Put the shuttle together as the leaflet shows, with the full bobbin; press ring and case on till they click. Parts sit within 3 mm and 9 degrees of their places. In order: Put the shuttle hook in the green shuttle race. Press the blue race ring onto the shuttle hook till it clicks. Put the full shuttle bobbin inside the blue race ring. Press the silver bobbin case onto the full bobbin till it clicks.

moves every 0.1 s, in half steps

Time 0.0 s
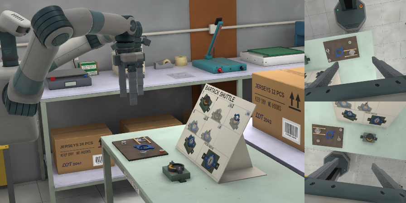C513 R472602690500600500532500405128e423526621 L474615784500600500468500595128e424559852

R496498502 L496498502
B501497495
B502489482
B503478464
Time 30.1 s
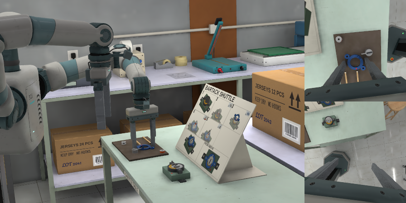C513 R458602621500600500498500400128e389526572 L481669754500600500409500460073e455581832

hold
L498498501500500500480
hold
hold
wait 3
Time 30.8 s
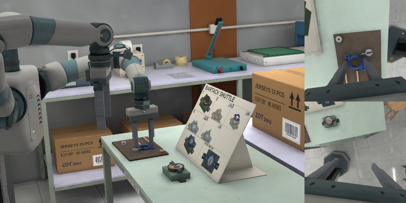C513 R458602621500600500498500400128e389526572 L481669754500600500409500460057e455581832

L498476501
L499452498500498500500
L505420482500484500500e500448485
L512404464500468500500
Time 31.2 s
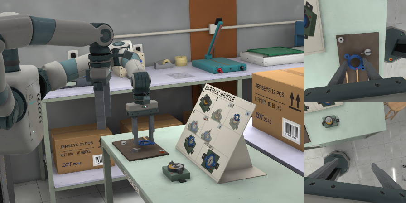C513 R458602621500600500498500400128e389526572 L481662753500600500410500456057e454578832

L524418436502444499500
L533444414502426499500
L539472398500414500500
L543488392500408500500
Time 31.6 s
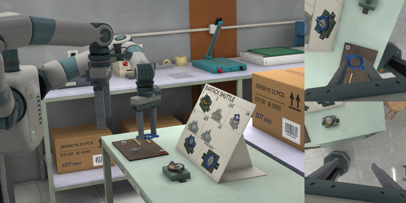C513 R458602621500600500498500400128e389526572 L487653740500600500433500426057e459570821

L543494392499406498500
L542498390499406498500e543486388
L542498390499406498500e538484386
L542498390499406498500
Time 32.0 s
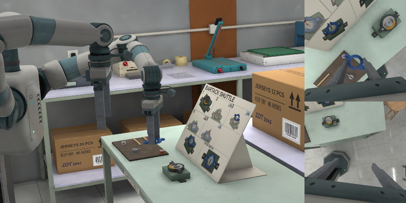C513 R458602621500600500498500400128e389526572 L494653723499600500476500403057e466568804

L543498392499406498500
L543498392499404498500
L541498393499404498500
L541498393499404498500
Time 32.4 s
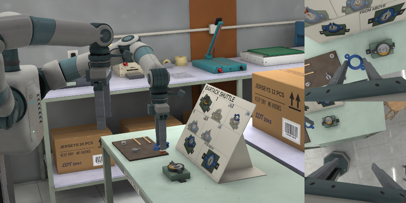C513 R458602620500600500498500400128e389526572 L501653706499600500527501404057e471567786

L541498393499406498500
L541498393499406498500
L541496398499410498500
L539498403499414498500
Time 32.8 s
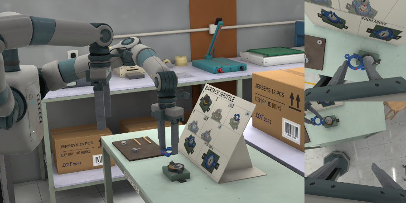C513 R458602620500600500498500400128e389526572 L507653690499600500569501428057e472567768

L533500414499424498500
L528504428499436498500
L520516451499456498500
L509524472499474498500
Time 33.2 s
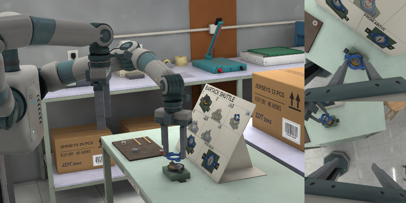C513 R458602620500600500498500400128e389526572 L512655679499600500589501454057e471570753

L504522489
hold
hold
hold
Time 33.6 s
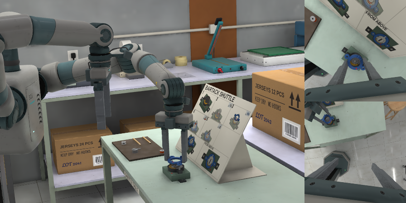C513 R458602621500600500498500400128e389526572 L512657678500600500590500457057e472572751

L496498502
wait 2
L497502503
L497506503
L497510503
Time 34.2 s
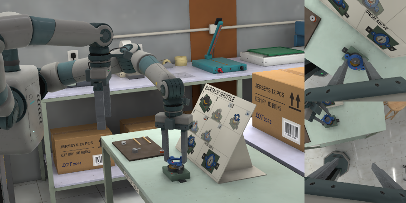C513 R458602620500600500498500400128e389526572 L512658678500600500590500457057e472572751

L497510503
L497510503
L497512503
L497512503
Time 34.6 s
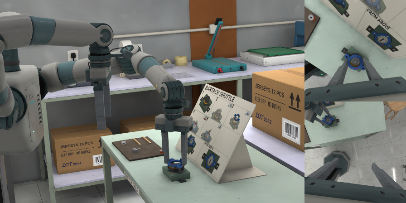C513 R458602620500600500498500400128e389526572 L512660678500600500590500457057e472573751

L499512503
hold
hold
hold
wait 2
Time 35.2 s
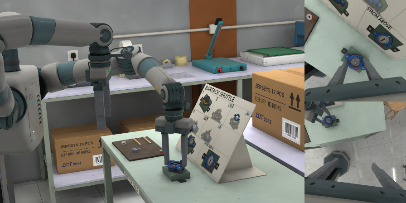C513 R458602620500600500498500400128e389526572 L512661678500600500590500457057e472574751

L496500502500500500510
hold
hold
hold
